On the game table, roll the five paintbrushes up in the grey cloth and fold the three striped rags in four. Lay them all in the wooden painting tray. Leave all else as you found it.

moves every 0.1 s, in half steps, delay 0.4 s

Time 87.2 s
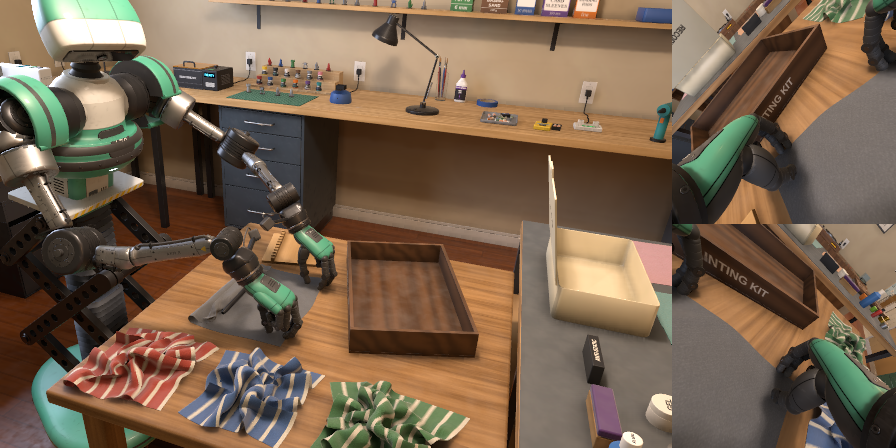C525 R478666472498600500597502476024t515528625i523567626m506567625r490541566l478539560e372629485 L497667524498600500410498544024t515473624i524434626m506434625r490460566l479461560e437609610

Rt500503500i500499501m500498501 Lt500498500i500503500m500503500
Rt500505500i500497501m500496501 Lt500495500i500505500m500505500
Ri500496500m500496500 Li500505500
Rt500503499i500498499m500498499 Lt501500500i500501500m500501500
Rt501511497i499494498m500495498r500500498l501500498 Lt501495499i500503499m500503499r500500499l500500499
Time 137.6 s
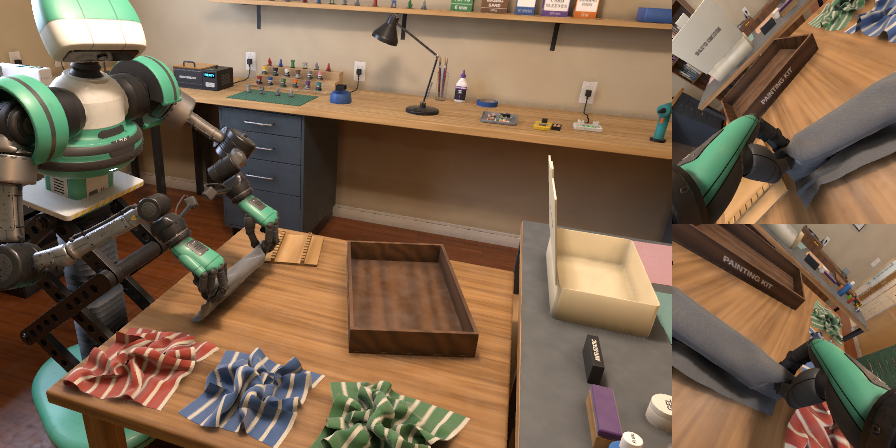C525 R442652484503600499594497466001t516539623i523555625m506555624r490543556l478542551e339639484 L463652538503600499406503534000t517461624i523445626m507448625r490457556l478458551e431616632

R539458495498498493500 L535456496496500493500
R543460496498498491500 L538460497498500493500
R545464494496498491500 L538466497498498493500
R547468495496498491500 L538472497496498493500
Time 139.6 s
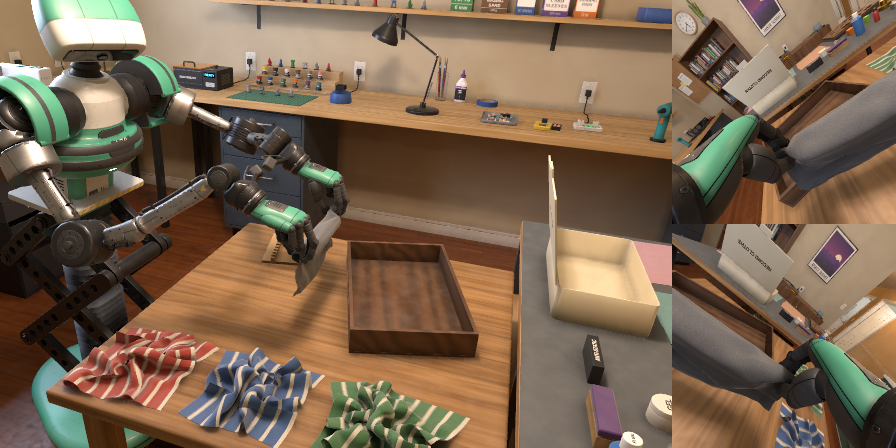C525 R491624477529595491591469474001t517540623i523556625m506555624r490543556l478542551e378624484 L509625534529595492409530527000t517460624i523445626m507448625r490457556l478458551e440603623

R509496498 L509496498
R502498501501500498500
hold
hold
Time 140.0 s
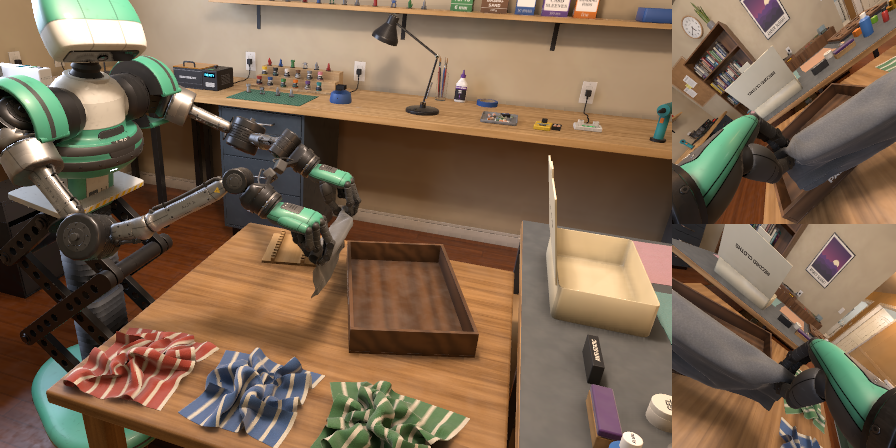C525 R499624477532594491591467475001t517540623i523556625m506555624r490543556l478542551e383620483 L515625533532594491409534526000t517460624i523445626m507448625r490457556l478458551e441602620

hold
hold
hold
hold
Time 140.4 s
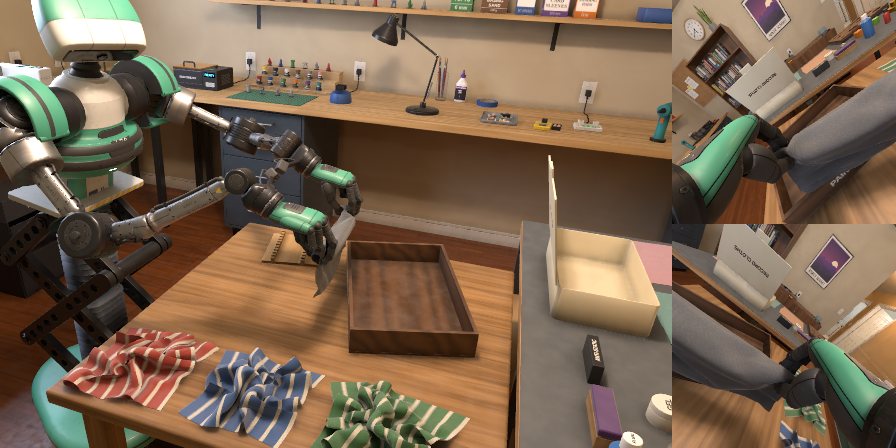C525 R500624476533594491590466474001t517540623i523556625m506555624r490543556l478542551e383619483 L516625533533594491410534526000t517460624i523445626m507448625r490457556l478458551e441602620

hold
hold
hold
hold
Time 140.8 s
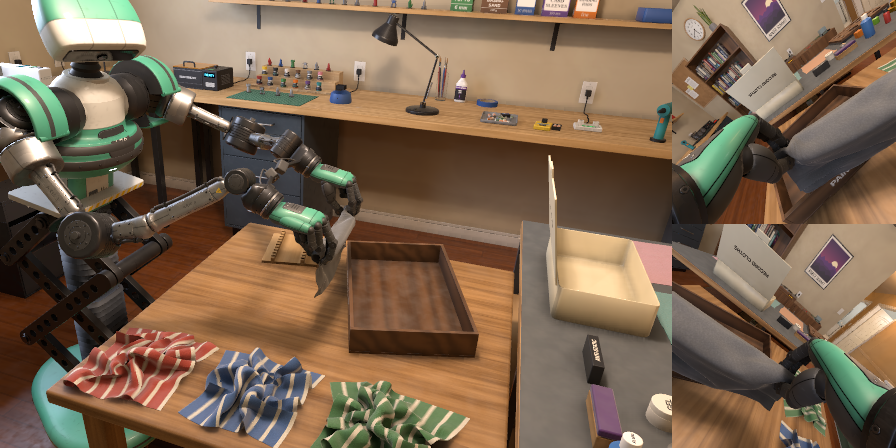C525 R500624477533594491590466474001t517540623i523556625m506555624r490543556l478542551e383619483 L516625533533594491410534526000t517460624i523445626m507448625r490457556l478458551e441602620

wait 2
B501501501
B502502501
B502502502
B502502502
B502502502
B503502502
B503502502
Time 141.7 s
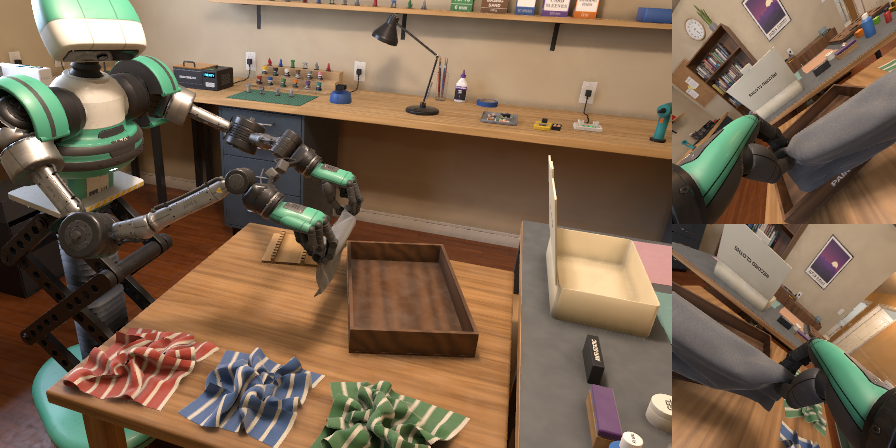C525 R500624477533594491590466475001t517540623i523556625m506555624r490543556l478542551e384619483 L516625533533594491410534526000t517460624i523445626m507448625r490457556l478458551e441602620

B503502502
B503503502
B504503503
B504503503
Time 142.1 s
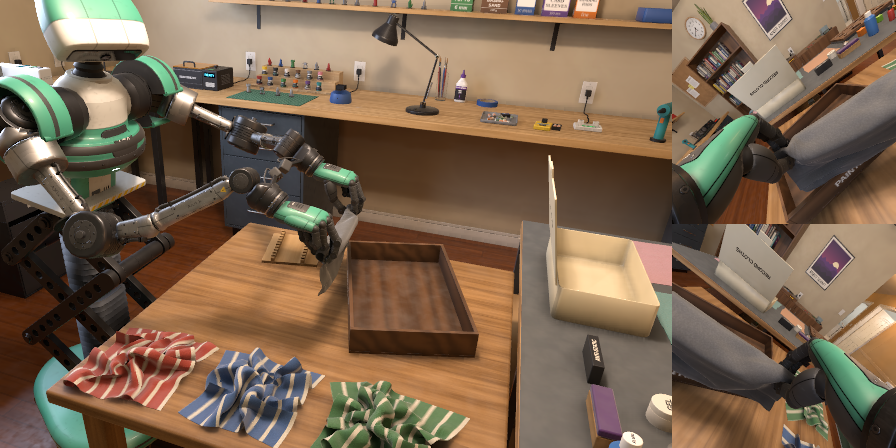C525 R502624478533594491591466475001t517540623i523556625m506555624r490543556l478542551e385619484 L518625535533594491410534525000t517460624i523445626m507448625r490457556l478458551e442602621

B504503503
B504504503
B504504504
B504504504
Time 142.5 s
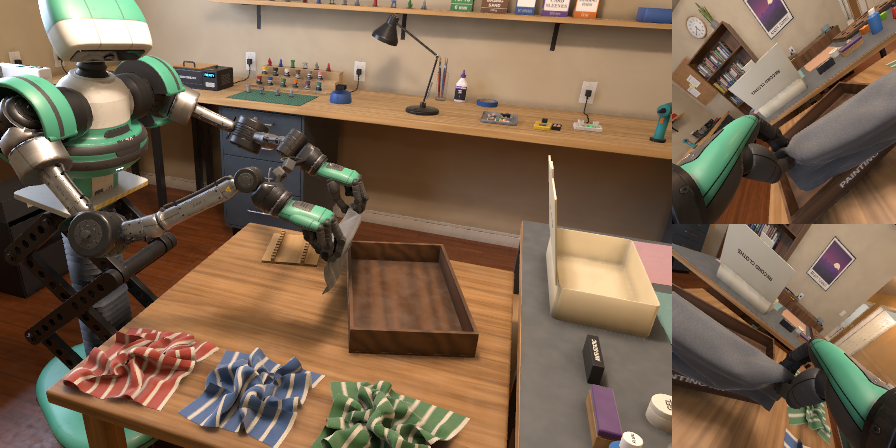C525 R504624480533594491591466476001t517540623i523556625m506555624r490543556l478542551e388619485 L519625536533594491409534525000t517460624i523445626m507448625r490457556l478458551e443602623

B504504504
B504504503
B504503503
B504503503
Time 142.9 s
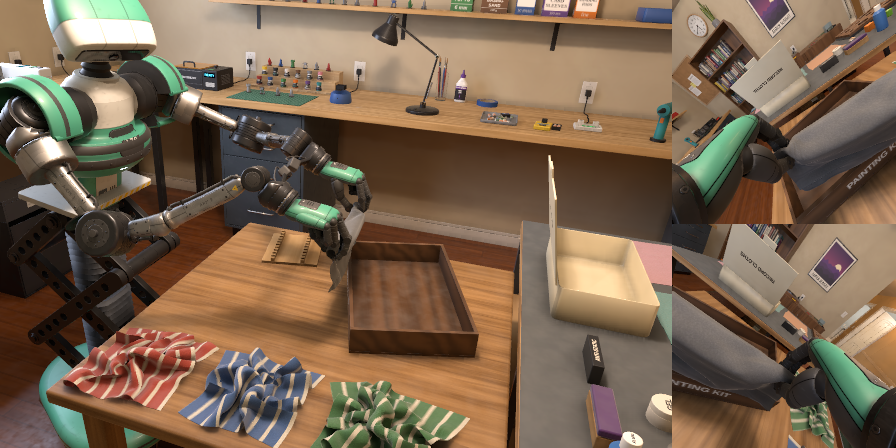C525 R507624482533594492591466477001t517540623i523556625m506555624r490543556l478542551e391619486 L522625539533594492409534524000t517460624i523445626m507448625r490457556l478458551e445602624

B504503503
B504504503
B504504503
B504503503
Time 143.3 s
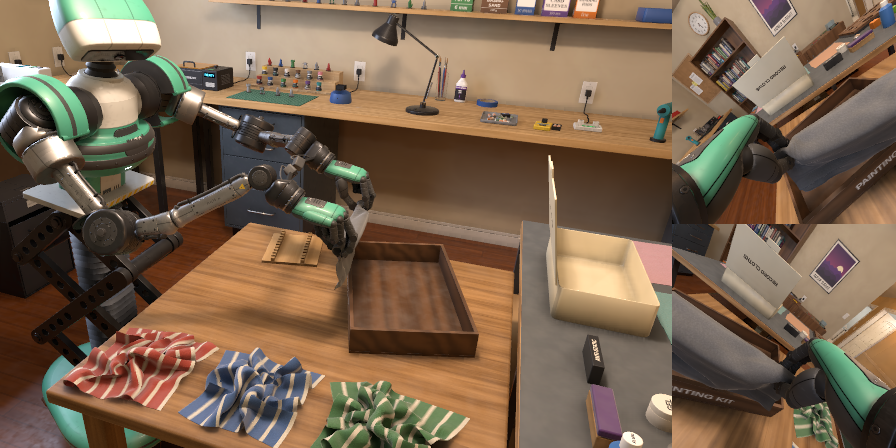C525 R510624485533594492591466477001t517540623i523556625m506555624r490543556l478542551e394619487 L525625542533594492409534523000t517460624i523445626m507448625r490457556l478458551e447602626

B504503503
B504503503
B503503503
B503502503
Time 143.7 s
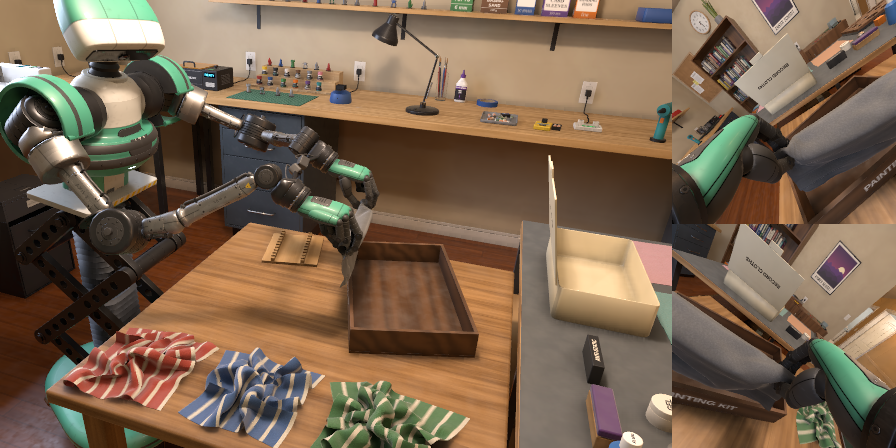C525 R513624487533594492591466478001t517540623i523556625m506555624r490543556l478542551e396619489 L527625544533594492409534522000t517460624i523445626m507448625r490457556l478458551e448602628

B502502502
B502502502
B502502502
B502502502
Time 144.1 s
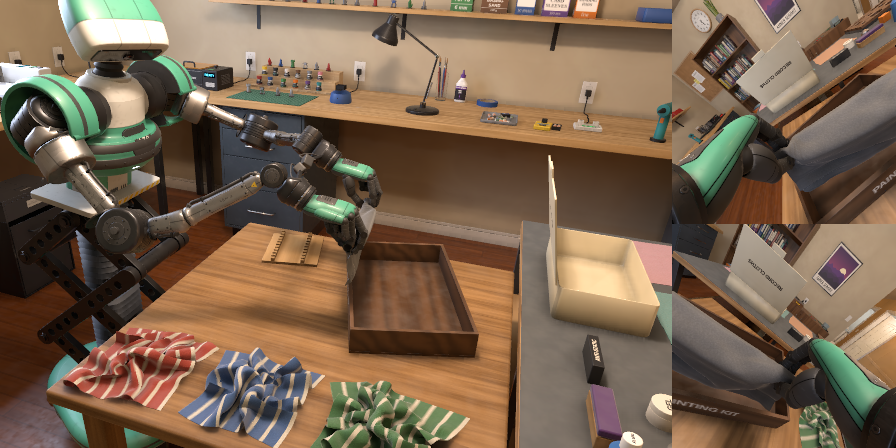C525 R516624489533594493592466479001t517540623i523556625m506555624r490543556l478542551e399619490 L529625547533594493408534521000t517460624i523445626m507448625r490457556l478458551e450602630

B502501501
B501501500
hold
hold
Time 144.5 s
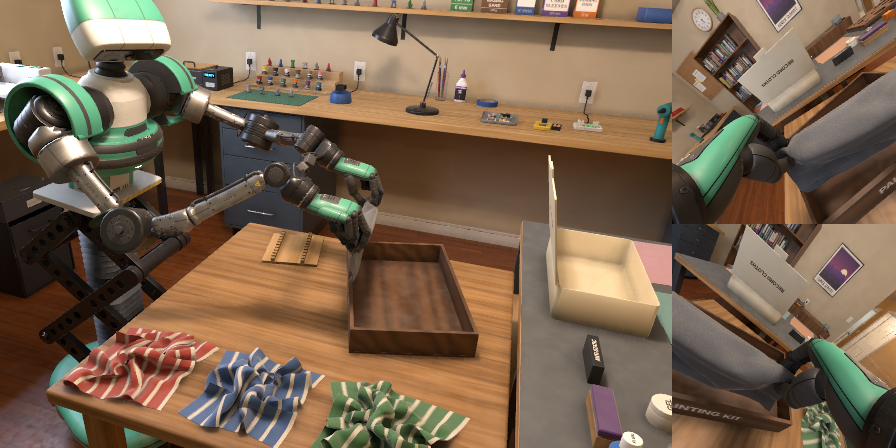C525 R517624491533594493592466480001t517540623i523556625m506555624r490543556l478542551e401619491 L530625548534594493408534521000t517460624i523445626m507448625r490457556l478458551e450602631

B501500501
hold
hold
B501501501
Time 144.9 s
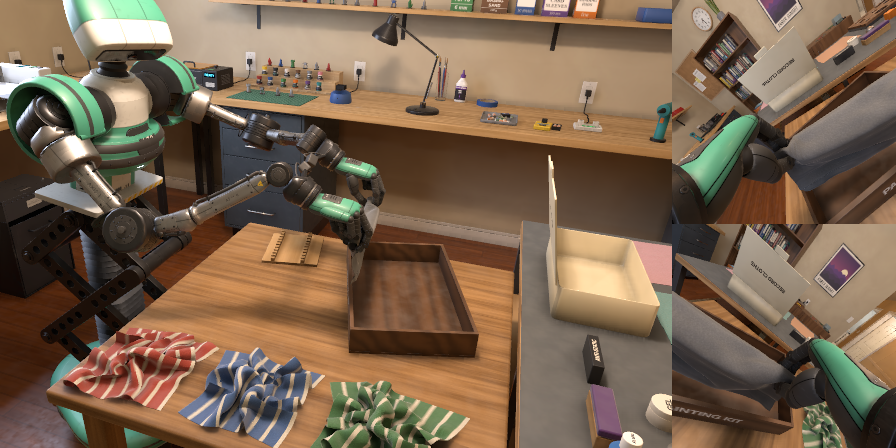C525 R518624491533594493592466480001t517540623i523556625m506555624r490543556l478542551e401619491 L531625549533594493408534521000t517460624i523445626m507448625r490457556l478458551e451602631

hold
B502502501
B502502501
B502502502
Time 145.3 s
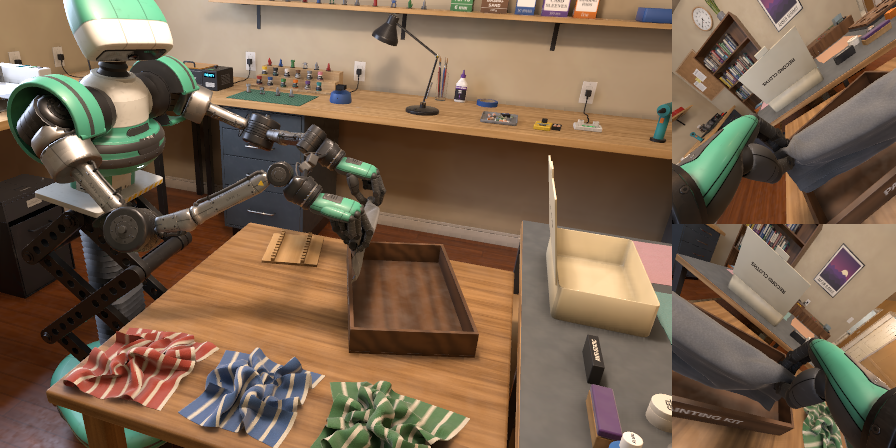C525 R519624492533594493592466480001t517540623i523556625m506555624r490543556l478542551e402619491 L531625549533594493408534520000t517460624i523445626m507448625r490457556l478458551e451602631

B502502502
B503503503
B504503503
B504503503
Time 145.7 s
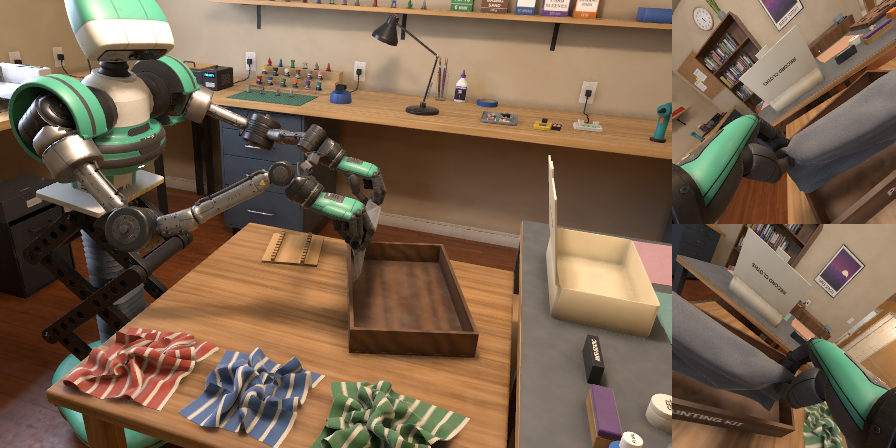C525 R520624493533594493592466480001t517540623i523556625m506555624r490543556l478542551e403619492 L532625550534594493408534520000t517460624i523445626m507448625r490457556l478458551e452602632

B503503502
B503503503
B504503503
B504504503
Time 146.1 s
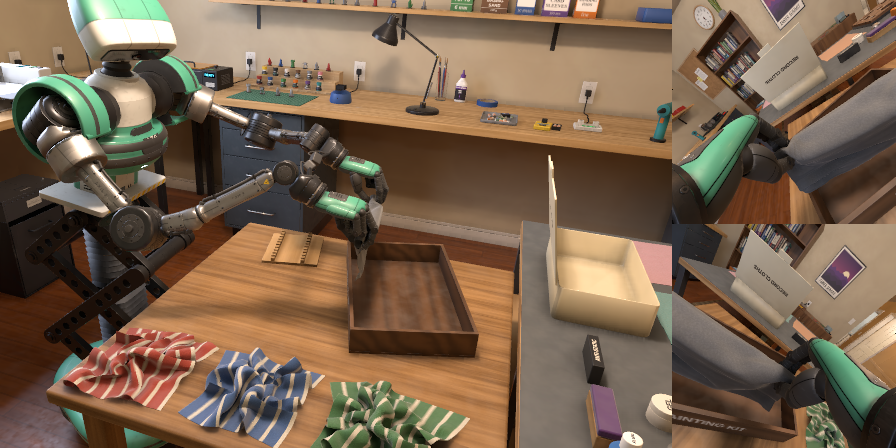C525 R522624495533594493592466481001t517540623i523556625m506555624r490543556l478542551e405619493 L534625552534594493408534519000t517460624i523445626m507448625r490457556l478458551e453602634

B504504503
B504504504
B505503504
B505503503
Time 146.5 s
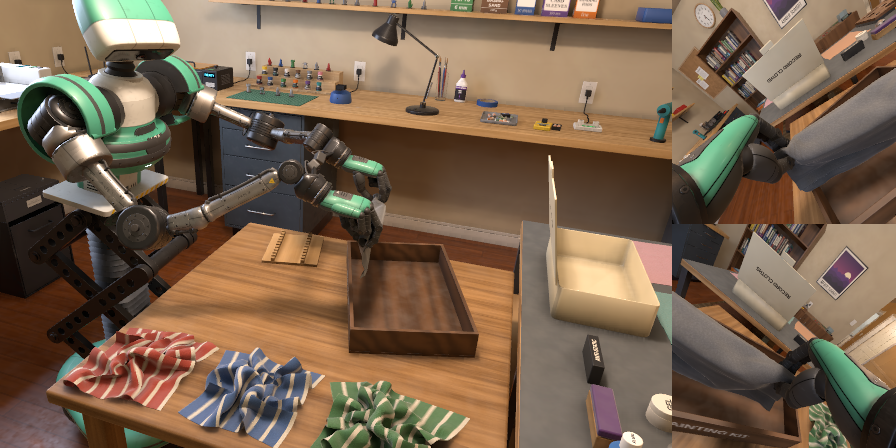C525 R524624497534594494592466482001t517540623i523556625m506555624r490543556l478542551e408619494 L536624555534594494408534519000t517460624i523445626m507448625r490457556l478458551e454602635

B504503503
B504504503
B504504504
B504504503
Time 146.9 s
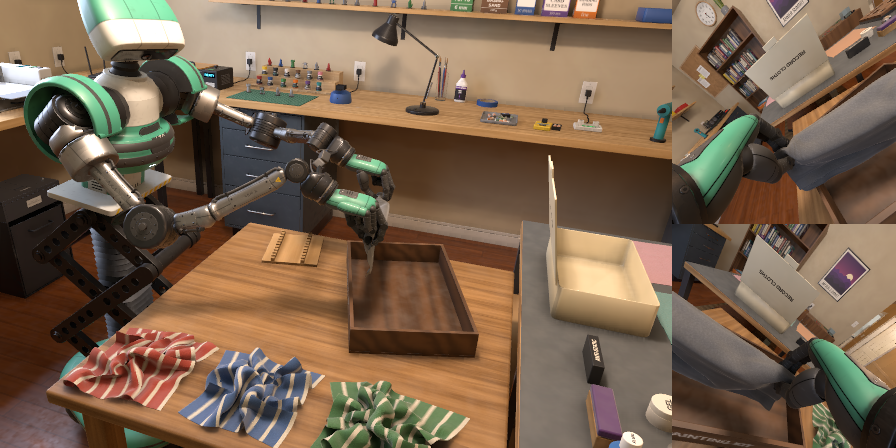C525 R527624499533594494592466483001t517540623i523556625m506555624r490543556l478542551e411619495 L538625557534594494408534518000t517460624i523445626m507448625r490457556l478458551e456602637

B504503503
B504503503
B503503503
B503503502
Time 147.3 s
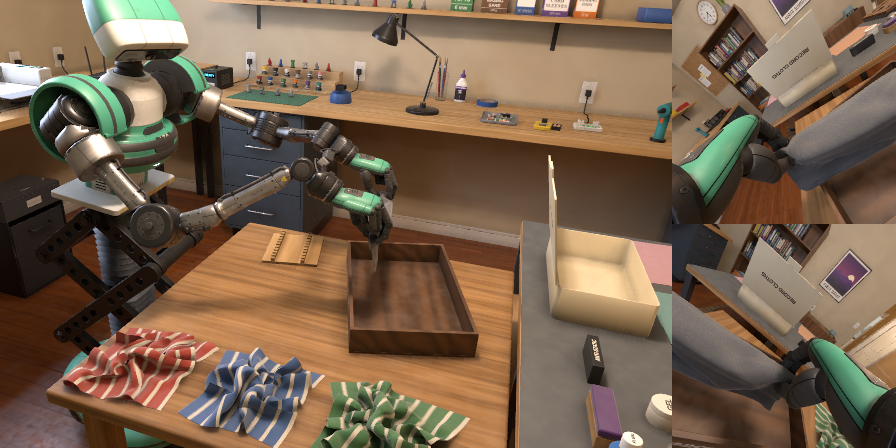C525 R530624502534594494593466484001t517540623i523556625m506555624r490543556l478542551e413619497 L540625560534594494408534517000t517460624i523445626m507448625r490457556l478458551e457602639

B503502502
B503502502
B502502502
B502502502
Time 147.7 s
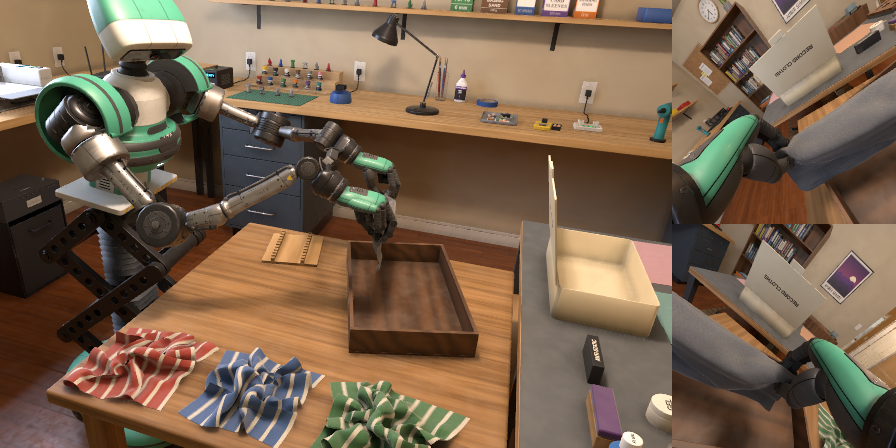C525 R533624504534594495593466484001t517540623i523556625m506555624r490543556l478542551e416619498 L542625562534594495407534516000t517460624i523445626m507448625r490457556l478458551e458602641

hold
B501501501
B501501501
hold
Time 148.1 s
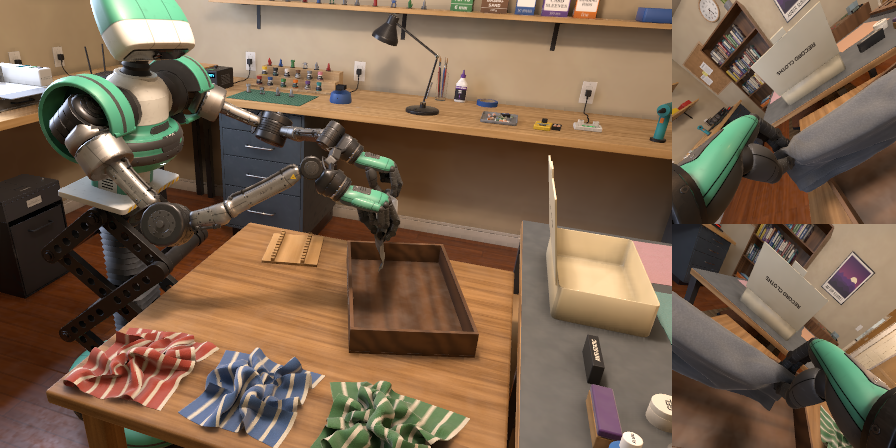C525 R534624506534594495593466485001t517540623i523556625m506555624r490543556l478542551e418619499 L544625564534594495407534515000t517460624i523445626m507448625r490457556l478458551e459602642

hold
B501501500
B502502501
B502502502
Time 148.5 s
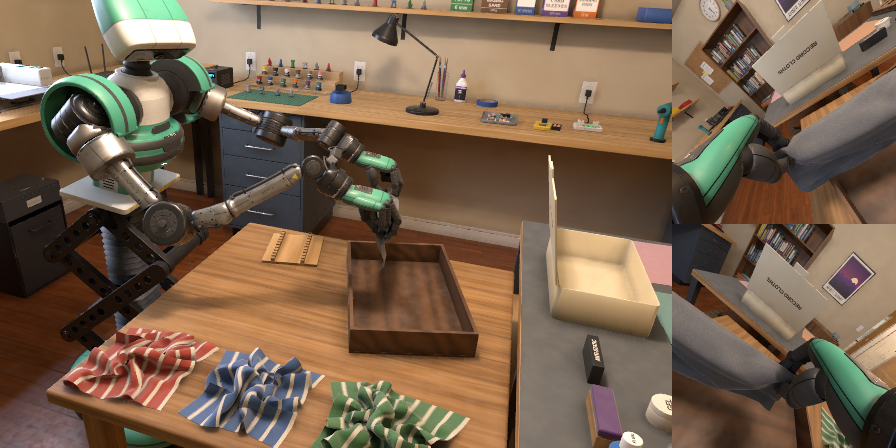C525 R535624507534594495593466485001t517540623i523556625m506555624r490543556l478542551e419619500 L544625565534594495407534515000t517460624i523445626m507448625r490457556l478458551e460602643

B503502503
B503503503
B504503502
B503502502
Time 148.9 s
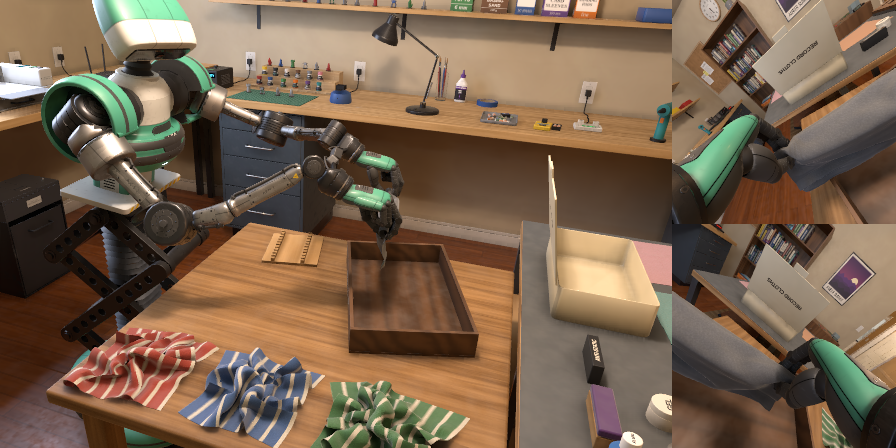C525 R536624508534594495593466485001t517540623i523556625m506555624r490543556l478542551e419619500 L545624566534594495407534515000t517460624i523445626m507448625r490457556l478458551e460602643

B502502502
hold
Rm499490495
hold
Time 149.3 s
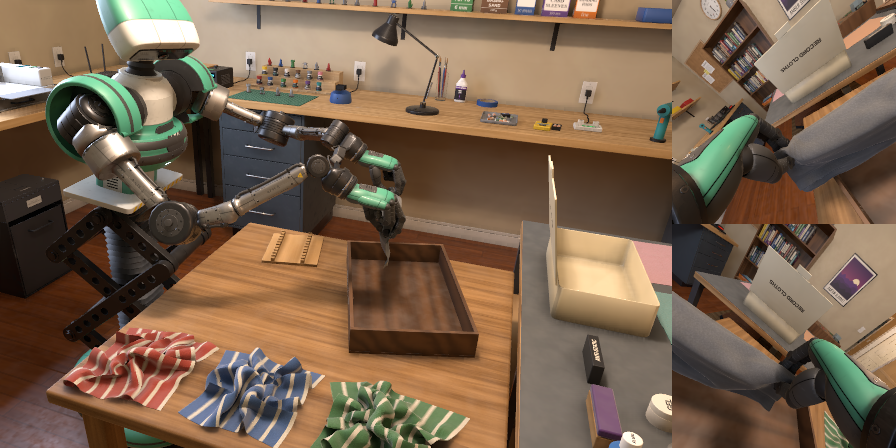C525 R538624510534594495593466486001t517540623i523556625m506555624r490543556l478542551e421619501 L547625568534594495407534514000t517460624i523445626m507448625r490457556l478458551e461602645

hold
hold
hold
hold
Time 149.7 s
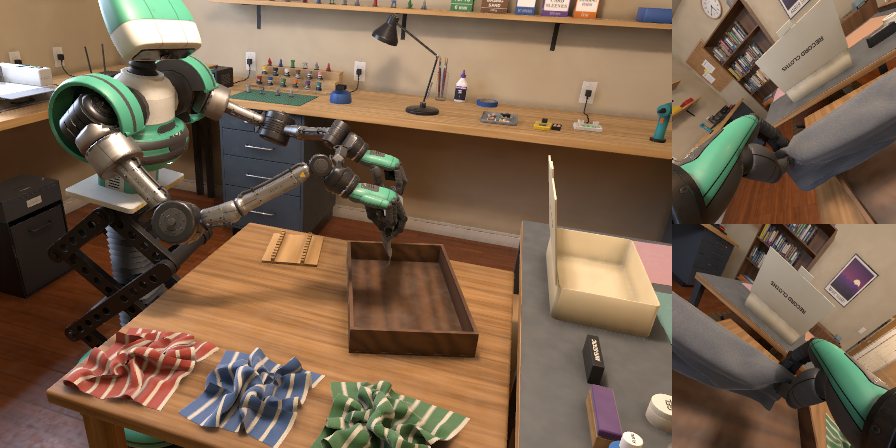C525 R539624511534594495593466486001t517540623i523556625m506555624r490543556l478542551e422619502 L547625569534594495407534514000t517460624i523445626m507448625r490457556l478458551e462602645

R503500488500498500500 L501500490500498500500
R509502478 L502502478
R514506465500496500500 L504504466500496500500
R517508457499494502500 L506508458499494502500
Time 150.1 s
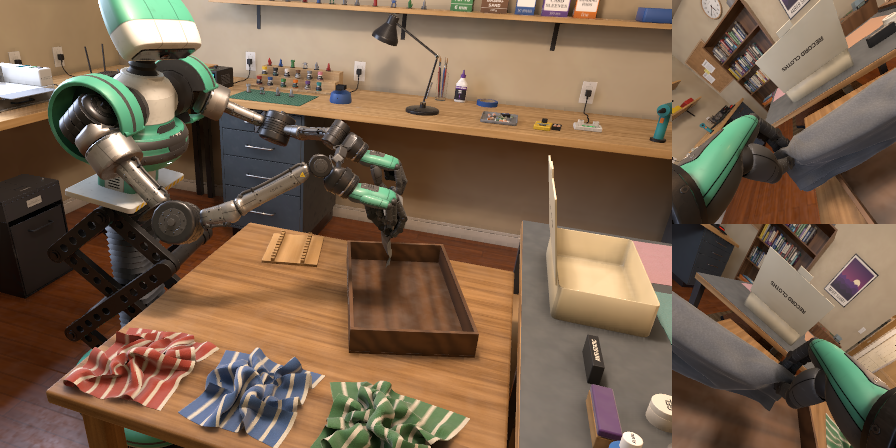C525 R539624511534594495593466486001t517540623i523556625m506555624r490543556l478542551e422619502 L547625569534594495407534514000t517460624i523445626m507448625r490457556l478458551e462602645

R518508451499494502500 L507508454499494502500
R521506450499494502500 L508506452499494502500
R518506451 L507506454500494500500
R518506451502496501500 L507506454500494500500
